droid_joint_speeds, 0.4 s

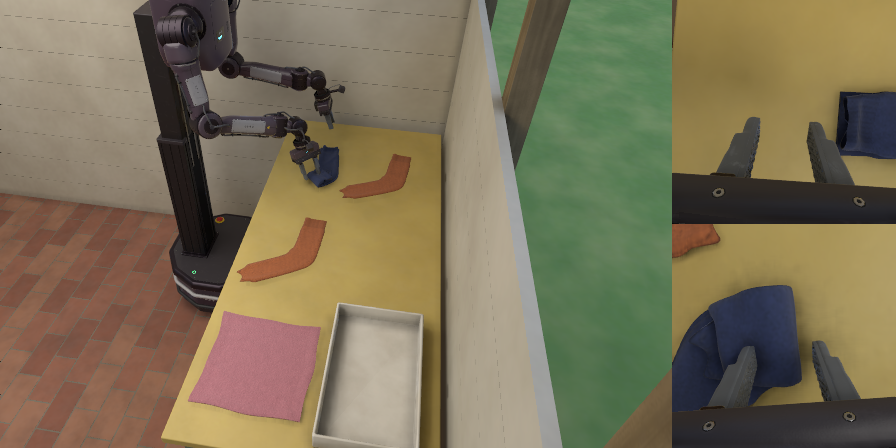R joints 9 9 -46 75 14 -68 83, 466 -72 33, 30 -13 -95, -75 -65 -14, 48. L joints -3 -4 1 90 13 -69 -11, 493 233 88, 29 2 -96, 8 -100 0, 41. Torso joints 930. Base. Camera 787 -1697 1280, -10 73 -68, 99 16 3

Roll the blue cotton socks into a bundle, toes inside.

[0.04, -0.06, 0.03, -0.18, -0.02, 0.12, 0.00, 0.75, 0.00, 0.00, 0.00, 0.00, 0.00, 0.00, 0.00, 0.63, 0.000, 0.000, 0.000, 0.000]
